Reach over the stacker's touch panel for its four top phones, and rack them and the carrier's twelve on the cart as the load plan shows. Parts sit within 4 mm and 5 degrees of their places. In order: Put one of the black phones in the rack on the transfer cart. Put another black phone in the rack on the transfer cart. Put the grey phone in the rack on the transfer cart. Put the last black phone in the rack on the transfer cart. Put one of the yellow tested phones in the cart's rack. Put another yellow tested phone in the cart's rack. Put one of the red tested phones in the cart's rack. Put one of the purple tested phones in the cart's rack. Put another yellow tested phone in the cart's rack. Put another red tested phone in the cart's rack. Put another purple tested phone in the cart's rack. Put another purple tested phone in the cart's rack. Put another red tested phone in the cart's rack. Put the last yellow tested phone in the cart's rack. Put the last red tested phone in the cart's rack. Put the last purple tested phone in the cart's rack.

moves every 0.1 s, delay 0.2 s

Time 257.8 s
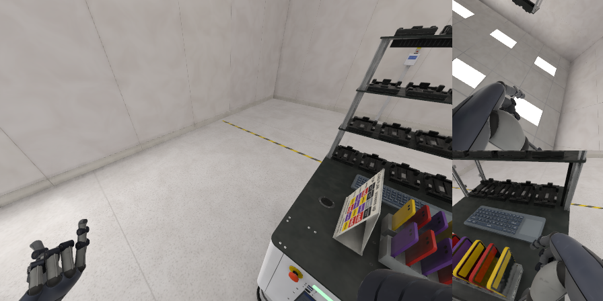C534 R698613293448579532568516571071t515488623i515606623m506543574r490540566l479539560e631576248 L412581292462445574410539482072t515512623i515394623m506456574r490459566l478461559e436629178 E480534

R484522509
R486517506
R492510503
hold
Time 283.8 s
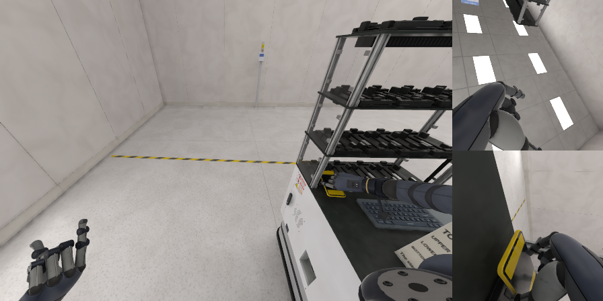C534 R630634379512562578401500516048t514504624i516588626m506545563r490543556l478542551e628555281 L412581292462445574410539482072t515512623i515394623m506456574r490459566l478461559e436629178 E480534

R503499536
R500500533500501500500
R498500529
R498499525
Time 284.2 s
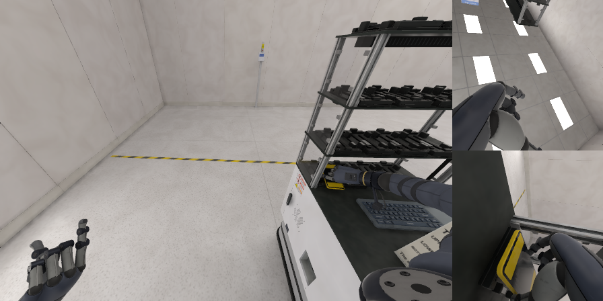C534 R635633392517560578402500520047t514504624i517588626m506545563r490543556l478542551e625563288 L412581292462445574410539482072t515512623i515394623m506456574r490459566l478461559e435629178 E480534

R499499515
hold
hold
hold
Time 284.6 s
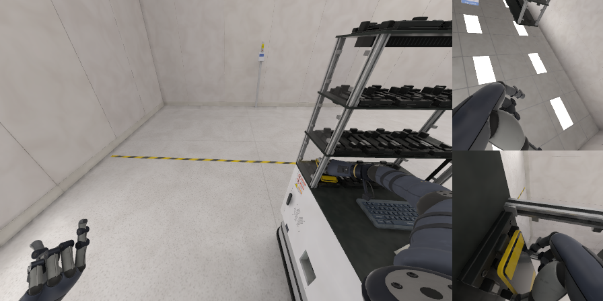C534 R634634402517560578402500521047t514504624i517588626m506545563r490543556l478542551e618571297 L412581292462445574410539482072t515512623i515394623m506456574r490459566l478461559e435629178 E480534

hold
hold
hold
hold
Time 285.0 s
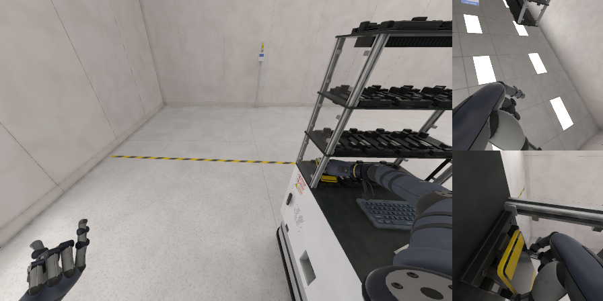C534 R634634402517560578402500521047t514504624i517588626m506545563r490543556l478542551e618571298 L412581292462445574410539482072t515512623i515394623m506456574r490459566l478461559e435629178 E480534

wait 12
Rt502525498
hold
hold
hold
hold
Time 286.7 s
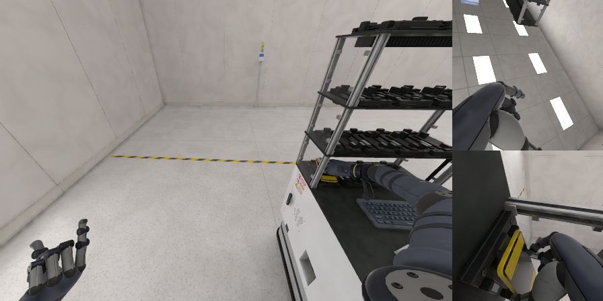C534 R634634402517560578402500521047t514504624i517588626m506545563r490543556l478542551e618571297 L412581292462445574410539482072t515512623i515394623m506456574r490459566l478461559e435629178 E480534

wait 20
R500499498 B501500500
R501499495 B503500501
R502499494 L499500499 B506500501
R502500493 B508500501
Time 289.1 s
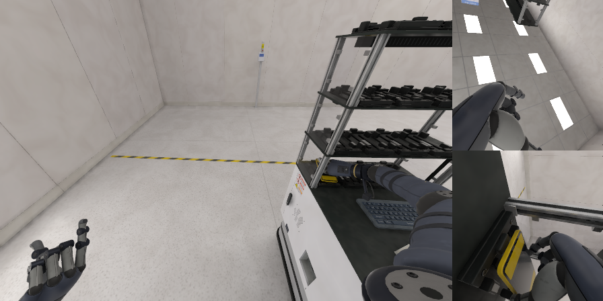C534 R634634402517560578402500521047t514504624i517588626m506545563r490543556l478542551e619571297 L412580292462445574410539482072t515512623i515394623m506456574r490459566l478461559e435629178 E480534

R503500491 B510500501
R505499488 B512500502
R506499487 B513500502
R506499486 L499500499 B514500502
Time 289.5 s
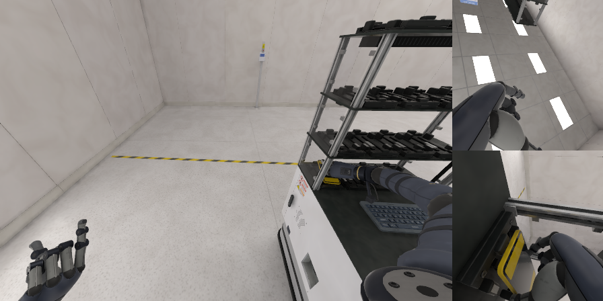C534 R636634398517560578402501521047t514504624i517588626m506545563r490543556l478542551e621569294 L411581292462445574410539482072t515512623i515394623m506456574r490459566l478461559e436629177 E480534

R506499485 B515500502
R507499484 B516500502
R507500483 B516500502
R507500483 B516500502
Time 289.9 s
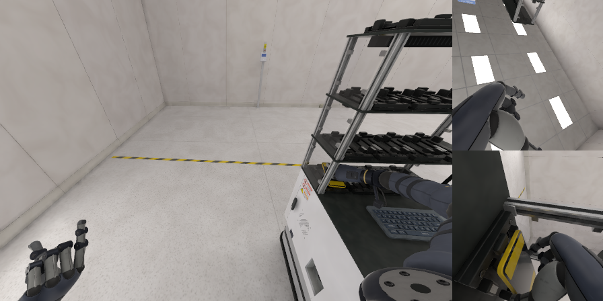C534 R639634392517560578402500521047t514504624i517588626m506545563r490543556l478542551e624566289 L411580291462445574410539482072t515512623i515394623m506456574r490459566l478461559e436629177 E480534

R507499484 B516500503
R507499485500501500500 B515500502
R507499485 B513500502
R506499485 B512500501
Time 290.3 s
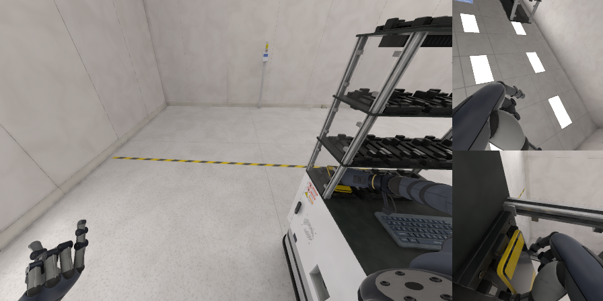C534 R642634385518560578402500522047t514504624i517588626m506545563r490543556l478542551e626562285 L411580291462445574410539482072t515512623i515394623m506456574r490459566l478461559e436629177 E480534

R506499487 B511500501
R505499490 L500500500 B509500501
R503500492 B507500501
R502499494 B505500501
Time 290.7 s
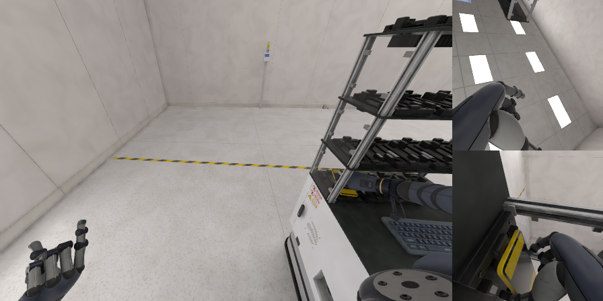C534 R644634379518560578403500522047t514504624i517588626m506545563r490543556l478542551e627558283 L411580291462445574410539482072t515512623i515394623m506456574r490459566l478461559e436629177 E480534

R502499496 L500499499 B503500500
R502499497500501500500 L501499500
hold
hold
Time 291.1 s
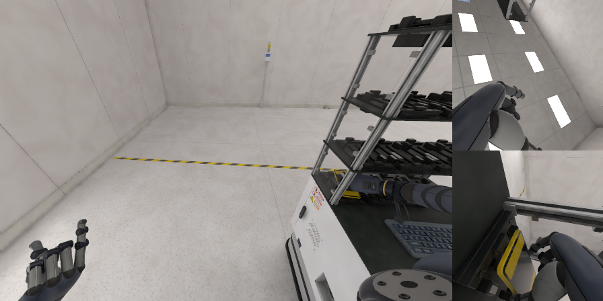C534 R646634377518560578403500522047t514504624i517588626m506545563r490543556l478542551e628557282 L411580292462445574410539482072t515512623i515394623m506456574r490459566l478461559e436629178 E480534

hold
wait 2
R498499499500497500500
R497500498499494500500
R497500498499493500500
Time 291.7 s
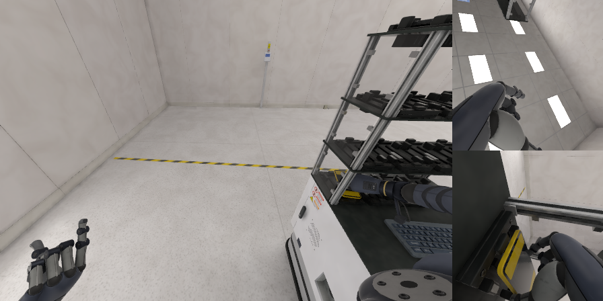C534 R646634377519560578403500523047t514504624i517588626m506545563r490543556l478542551e628556282 L412580292462445574410539482072t515512623i515394623m506456574r490459566l478461559e435629178 E480534

R497500498499493499500
R497500498499493499500
R497499498499494500500
R498500499499496500500
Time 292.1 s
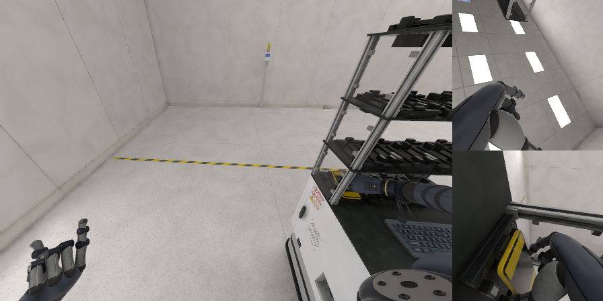C534 R644634376512561579401501514047t514504624i517588626m506545563r490543556l478542551e627559284 L412580292462445574410539482072t515512623i515394623m506456574r490459566l478461559e435629178 E480534

hold
hold
hold
hold
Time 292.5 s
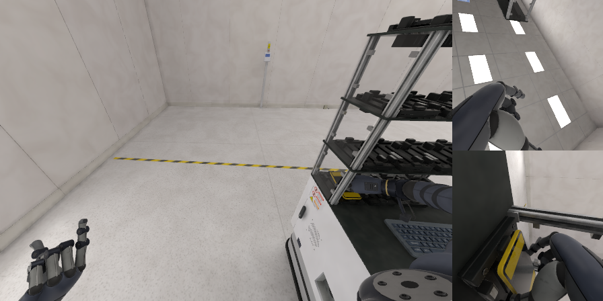C534 R643634376507562578400502508047t514504624i517588626m506545563r490543556l478542551e627561285 L412580292462445574410539482072t515512623i515394623m506456574r490459566l478461559e435629178 E480534

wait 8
R500501506
R500503512500500501500
R499504513
R500504509
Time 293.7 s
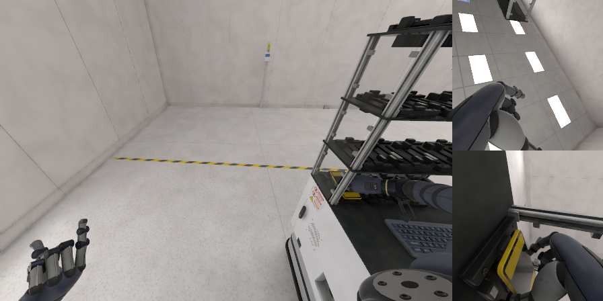C534 R644634377507562578400502508047t514504624i517588626m506545563r490543556l478542551e626562286 L412580292462445574410539482072t515512623i515394623m506456574r490459566l478461559e435629178 E480534

R500509503
R499514500
R500513499
R500509500
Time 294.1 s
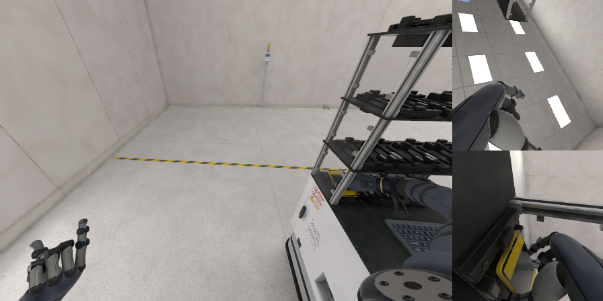C534 R644637381506562578400501508047t514504624i517588626m506545563r490543556l478542551e624568289 L412580292462445574410539482072t515512623i515394623m506456574r490459566l478461559e435629178 E480534

hold
hold
hold
hold
